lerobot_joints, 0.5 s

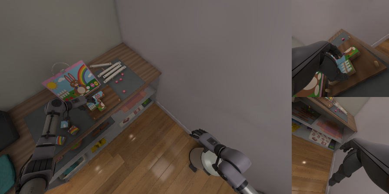R joints -50 51 133 29 -36 4, 260 -329 96, 0 0 -100, 86 52 0, 96, tips 15 -12 123, 26 105 124, 5 106 125, -16 106 122, -40 102 103. L joints 12 38 75 82 -65 -67, 508 429 68, 15 -16 -97, -66 72 -22, 61, tips 14 -9 124, 24 -84 125, 5 -85 126, -11 -40 66, -27 -38 59. Torso joints 600. Base. Head 1 64. Camera 222 1 832, 43 1 -90, 2 -100 0
{"right_j1.pos": -50.2, "right_j2.pos": 51.2, "right_j3.pos": 132.9, "right_j4.pos": 28.7, "right_j5.pos": -36.1, "right_j6.pos": 4.3, "right_grip.pos": 100, "right_thumb_x.pos": 15.1, "right_thumb_y.pos": -12.1, "right_thumb_z.pos": 123.1, "right_index_x.pos": 25.9, "right_index_y.pos": 105.4, "right_index_z.pos": 124.4, "right_middle_x.pos": 5.0, "right_middle_y.pos": 106.3, "right_middle_z.pos": 125.3, "right_ring_x.pos": -16.1, "right_ring_y.pos": 106.2, "right_ring_z.pos": 121.7, "right_little_x.pos": -39.7, "right_little_y.pos": 102.1, "right_little_z.pos": 103.2, "left_j1.pos": 12.1, "left_j2.pos": 37.9, "left_j3.pos": 74.6, "left_j4.pos": 81.8, "left_j5.pos": -65.2, "left_j6.pos": -67.3, "left_grip.pos": 63, "left_thumb_x.pos": 14.4, "left_thumb_y.pos": -8.7, "left_thumb_z.pos": 124.4, "left_index_x.pos": 23.9, "left_index_y.pos": -84.1, "left_index_z.pos": 125.4, "left_middle_x.pos": 5.0, "left_middle_y.pos": -84.7, "left_middle_z.pos": 125.6, "left_ring_x.pos": -11.3, "left_ring_y.pos": -40.2, "left_ring_z.pos": 66.2, "left_little_x.pos": -27.1, "left_little_y.pos": -37.7, "left_little_z.pos": 59.3, "t1.pos": 600.3, "forward.pos": 0.0, "left.pos": 0.0, "turn_left.pos": 0.0, "pan.pos": 0.9, "tilt.pos": 64.4}

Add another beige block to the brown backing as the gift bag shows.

{"right_j1.pos": -50.1, "right_j2.pos": 51.2, "right_j3.pos": 132.9, "right_j4.pos": 28.7, "right_j5.pos": -36.2, "right_j6.pos": 4.3, "right_grip.pos": 100, "right_thumb_x.pos": 15.0, "right_thumb_y.pos": -12.0, "right_thumb_z.pos": 123.1, "right_index_x.pos": 25.9, "right_index_y.pos": 105.4, "right_index_z.pos": 124.4, "right_middle_x.pos": 5.0, "right_middle_y.pos": 106.3, "right_middle_z.pos": 125.3, "right_ring_x.pos": -16.1, "right_ring_y.pos": 106.2, "right_ring_z.pos": 121.8, "right_little_x.pos": -39.7, "right_little_y.pos": 102.0, "right_little_z.pos": 103.2, "left_j1.pos": -12.7, "left_j2.pos": 57.4, "left_j3.pos": 94.0, "left_j4.pos": 89.1, "left_j5.pos": -46.4, "left_j6.pos": -48.9, "left_grip.pos": 63, "left_thumb_x.pos": 14.5, "left_thumb_y.pos": -8.8, "left_thumb_z.pos": 124.4, "left_index_x.pos": 24.3, "left_index_y.pos": -84.2, "left_index_z.pos": 125.4, "left_middle_x.pos": 5.0, "left_middle_y.pos": -84.9, "left_middle_z.pos": 125.7, "left_ring_x.pos": -11.6, "left_ring_y.pos": -40.8, "left_ring_z.pos": 65.7, "left_little_x.pos": -27.1, "left_little_y.pos": -37.6, "left_little_z.pos": 59.0, "t1.pos": 600.3, "forward.pos": 0.0, "left.pos": 0.1, "turn_left.pos": 0.0, "pan.pos": 0.9, "tilt.pos": 64.4}
